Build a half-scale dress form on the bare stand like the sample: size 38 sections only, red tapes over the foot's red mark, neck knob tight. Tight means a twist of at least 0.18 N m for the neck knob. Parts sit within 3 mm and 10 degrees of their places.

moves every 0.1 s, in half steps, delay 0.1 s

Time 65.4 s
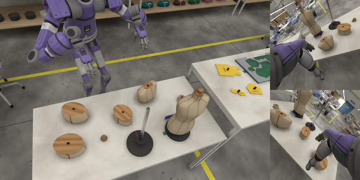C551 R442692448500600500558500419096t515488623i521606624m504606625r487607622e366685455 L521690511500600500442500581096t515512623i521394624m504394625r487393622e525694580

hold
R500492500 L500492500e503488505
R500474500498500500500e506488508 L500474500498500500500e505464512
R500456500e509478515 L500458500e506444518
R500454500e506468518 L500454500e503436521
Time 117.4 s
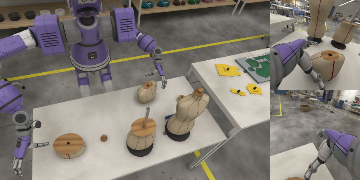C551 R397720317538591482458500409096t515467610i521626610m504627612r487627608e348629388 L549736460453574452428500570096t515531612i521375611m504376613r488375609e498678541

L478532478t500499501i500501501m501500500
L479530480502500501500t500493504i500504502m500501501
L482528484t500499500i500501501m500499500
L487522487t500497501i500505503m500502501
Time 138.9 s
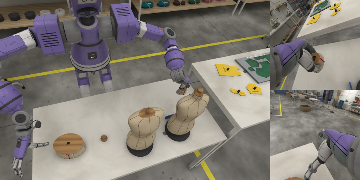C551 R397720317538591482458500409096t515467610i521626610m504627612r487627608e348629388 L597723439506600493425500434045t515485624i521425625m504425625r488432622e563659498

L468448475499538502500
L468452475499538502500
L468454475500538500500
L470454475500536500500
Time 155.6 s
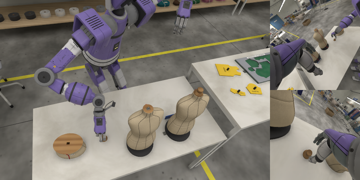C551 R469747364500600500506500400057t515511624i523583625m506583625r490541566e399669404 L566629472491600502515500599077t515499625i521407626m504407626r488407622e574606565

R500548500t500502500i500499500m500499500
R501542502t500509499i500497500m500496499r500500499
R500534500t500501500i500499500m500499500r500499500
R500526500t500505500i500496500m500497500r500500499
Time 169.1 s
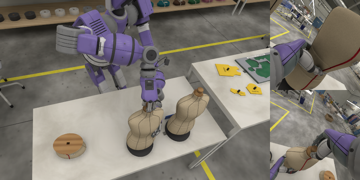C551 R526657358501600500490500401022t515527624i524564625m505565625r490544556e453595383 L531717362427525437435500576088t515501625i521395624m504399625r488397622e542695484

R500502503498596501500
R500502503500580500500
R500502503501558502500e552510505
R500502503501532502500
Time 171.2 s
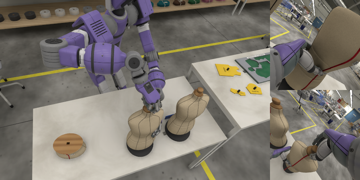C551 R526658358499600499582501443035t516521624i524572626m506572626r490541565e430611379 L531717362427526437435500576088t515501625i521395625m504400625r487397622e543696484

R499500498502410499500
R500500497502410499500e518526487
R502500499502406499500
R500502500500402500500
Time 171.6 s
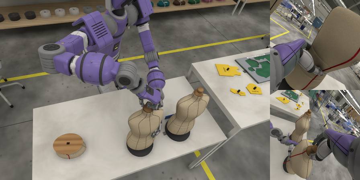C551 R526657358500600499600501506035t516521624i524572626m506572625r490540566e434616377 L531717362427526437435500576088t515501625i521395625m504400625r487397622e542695484

R501500502500412500500
R501500502500432500500
R500500500500456500500
R500500500500482500500
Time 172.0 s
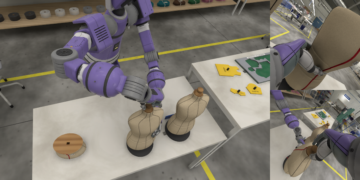C551 R526658358500600499580500560035t516521624i524572626m506572626r490540566e445616375 L531717362427525437435500576088t515501625i521395625m504400625r487397622e542695484

hold
hold
R497500500t499503501i499495500m500496500
R497500500501502502500t499504501i499493500m500495500
Rt500505500i500493500m500495500
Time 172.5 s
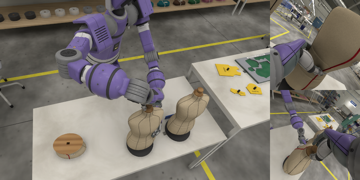C551 R526658358500600500577500563032t515522625i524570626m506570626r490540566e446616375 L531717362427525437435500576088t515501625i521395625m504400625r487397622e542695484

R500500500500502500500t500506500i500493500m500494500
Rt500506500m500495500
R498500501500504500500t500501500i500499499m500494500
R497502500500516500500t501507498i499494498m500497498r500500499
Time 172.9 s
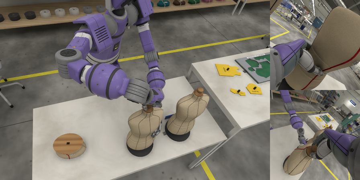C551 R526657358500600500579500562024t515526625i524564626m506565626r490540566e445616375 L531717362427525437435500576088t515501625i521395625m504400625r487397622e542695484

R497502500500532500500t501515495i499491497m500494496r500500497
R497502500498556501500t502521494i498489497m499491496 Lt501466498i501513503r500503501
R499500498498576501500t502519494m499490496r500500497
R497500500500582500500i498489497r500500497e447496512
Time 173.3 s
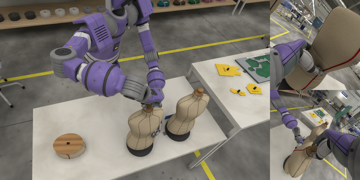C551 R526658358499600500594501535022t514527624i524563626m506566625r490540563e436615376 L531717362427525437435500576089t515501625i521395624m504400625r487397622e542695484

R497500500499584498500
R499500498499584498500r500500497
R500500500500584500500
R498500501501584502500m500491497r500501497e502478506
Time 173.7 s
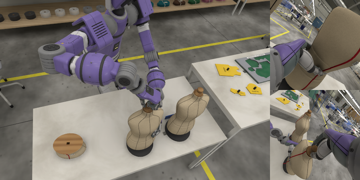C551 R526658358500600500596500474022t514527624i524562626m506565625r490541560e429612379 L531717362427525437435500576089t515501625i521394624m504400625r487397622e542695484

R498500501500582500500
R500500500500572500500
R500500500500554500500t504520495r500501498
R500500500501532502500
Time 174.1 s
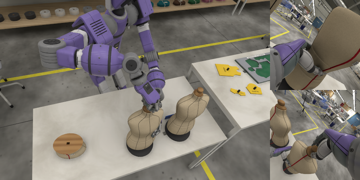C551 R526658358501600499565499424022t513526624i524562626m506565625r490542557e433607380 L531717362427525437435500576089t515501625i521395624m504400625r487397622e542695484

hold
Rt505517495i499492497m500493497r500501499
Rt505514496i499493497m500494498
Rt503511498i499495499m500496499
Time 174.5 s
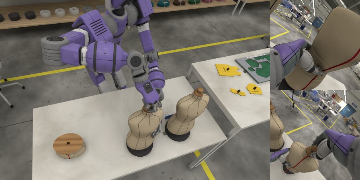C551 R526658358500600500561500421022t514526624i524562626m506565625r490543556e435606380 L531717362427525437435500576089t515501625i521395624m504400625r487397622e542695484

R500500503t501504500i499498500m500499500
R500500503500494500500t499500500i499500500m500501500r500499501
R500500503500478500500t499499500i500501500m500501500
R498500501501460502500t500498500i500501500m500502500
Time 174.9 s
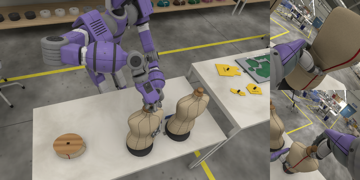C551 R526658358500600499564499423024t513525625i524563626m506565625r490543556e433607380 L531717362427525437435500576089t515501625i521395624m504400625r487397622e542695484

R499500498501440502500t500498500i500502500m500503500
R499500498500424500500t500495500i500507500m500506500r500500501
R499500498500416500500t501497500i500509499r500499505e488536492
R499500498500416500500m500503500r500498506
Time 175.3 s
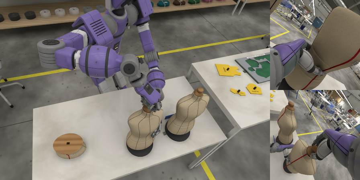C551 R526658358499600500592500461032t513522625i524568626m506570625r490542557e430612379 L531717362427525437435500576089t515501625i521395624m504400625r487397622e542695484

R500502500502416499500i500503499r500498506
R500500500502416499500t501500500r500499505 Lt502465498i500513504m500508501r500502500
R500500500500428500500i500499500
R500500500500444500500
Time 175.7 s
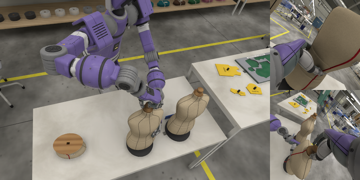C551 R526658358500600500598500520036t514521625i524573625m506572625r490540564e435615376 L530717362427526437435500576088t515501625i521396625m504400626r487397622e543696484

R500500500500468500500r500500501
hold
R500500500
R500500500500500500500
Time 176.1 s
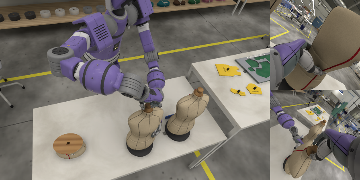C551 R526658358500600500592500539036t515521625i524572625m506572625r490540566e438615376 L530717362426526437435500576088t515500625i520395624m504399626r487396622e543696484

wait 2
Rt500504499i500498500m500497500
R497500500500502500500t500506499i500496500m500495500
Rt500506500i500496500
R499500498500502500500i500496500m500495500
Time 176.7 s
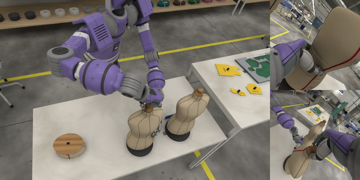C551 R526658358500600500592500539029t515525624i524570625m506568625r490540566e438615376 L530717362426526437435500576088t515500625i520395624m504399626r487396622e543696484

Rt500503500i500496500m500495500
R500502500500504500500t500499500i500496500m500499500
R500502500500516500500i500496501
R499502498500534500500i500495500m500501500
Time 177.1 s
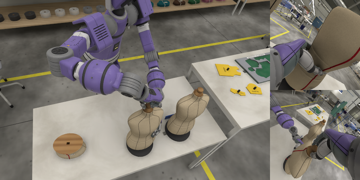C551 R526658358500600500593500536025t515526625i524565625m506566626r490540566e437615376 L530717362426526437435500576088t515500625i520395624m504399626r487396622e542696484

R499500498500560500500t501505499i499499499m500497499
R497500500500580500500t501513497i499496498m500493498r500501498
R497502500500590500500t502519495i498493497m499490496r500500497 Li501512503m500510500r500504501
R497502500500594500500t502519495i499492498m499489496
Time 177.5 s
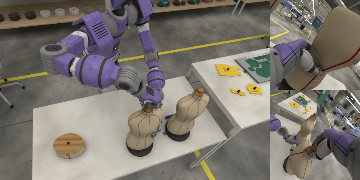C551 R526658358500600500599500490023t515527624i524565625m507567626r490540565e430612379 L530717362426526437435500576088t515500625i520395624m504399626r487396622e542696484

R500502500498594501500m499488496r500500497
R500502500498594501500r500500497e526462506
R500502500500598500500
R500502500500602500500r500501497
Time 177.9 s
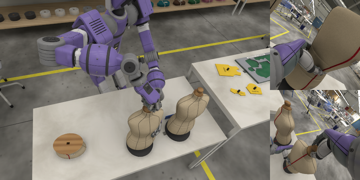C551 R526658358500600500569500428022t515528624i524564625m506567626r490540561e434604381 L530717362426526437435500576087t515500625i521397625m504399626r487396622e542695484

R500502500501604502500
R499502498501606502500
R499500498500608500500r500501497e603474512
R500502500500608500500
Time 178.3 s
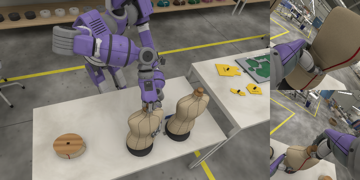C551 R525658358500600500499500400022t515528624i524564625m506566626r490541559e454594383 L530717362426526437435500576087t515500625i521397625m504399626r487396622e542695484

R500502500500598500500
R500502500500578500500e569504509
R500502500501554502500e541518499
R499502498503528500500
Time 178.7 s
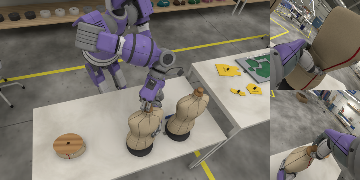C551 R525658358500600499439499421022t515528624i524564625m506566626r490542556e469595385 L530717362426526437435500576087t515500625i521397625m504399626r487396622e542695484

hold
hold
Rt500512497i499495499m500493498r500501500
R498500501499494498500t500503500i500499500m500498500r500501500
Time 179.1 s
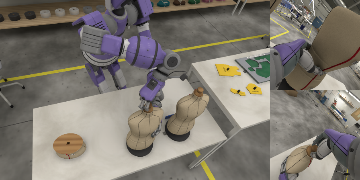C551 R525658358499600500433500426022t515528624i524564625m506566626r490542556e470596385 L530717362426526437435500576087t515500625i521397625m504399626r487396622e542695484

R498500501499478498500t500499500i500501500m500501500r500499500
R499502498502458499500t500499500i500501500m500502500r500499500
R499502498502432499500t499498500i500502500m500503500 Li501509503
R499500498500410500500t500498500i500502500m500503500e416510482
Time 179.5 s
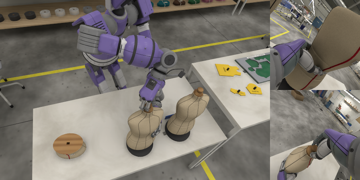C551 R525658358500600500450500413026t515525625i524565626m506568626r490542556e462595384 L530717362426526437435500576087t515500625i521397625m504399626r487396622e542695484

R500498500500398500500t500495500i500506500m500505500r500500502
R500500500502398499500t500496500i500506500m500503500r500499505
R500500500502398499500t500498500i500504500r500500507
R500500500502398499500r500499506
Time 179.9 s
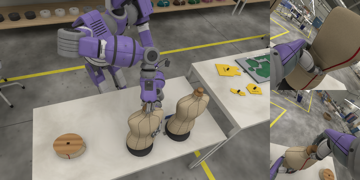C551 R525658359499600500522500403035t515521625i524571626m506572626r490541559e442601380 L530717362426526437435500576088t515500625i521394624m504399626r487396622e542695484

R502498499502398499500r500499505e424556492
R500498497500398497500
R500500497500400497500r500500502
R500498497502406499500
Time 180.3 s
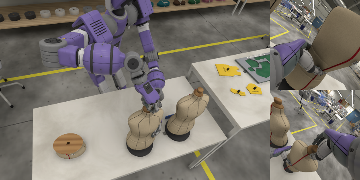C551 R525658358499600500583501444035t515522625i524572626m506572626r490540565e430611379 L530717362426526437435500576088t515500625i521394624m504399626r488396622e543696484

R500500497502406499500
R502500499502406499500
R502500499500404500500
R502500499500400500500
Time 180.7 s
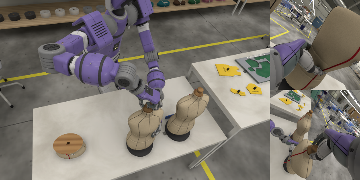C551 R525658358499600500599501510035t515522625i524572626m506572626r490540566e434614377 L530717362426526437435500576088t515500625i521394624m504399626r488396622e543696484

R500500500502410499500e567514482
R501500502502430499500
R500500500500458500500
R500500500500482500500
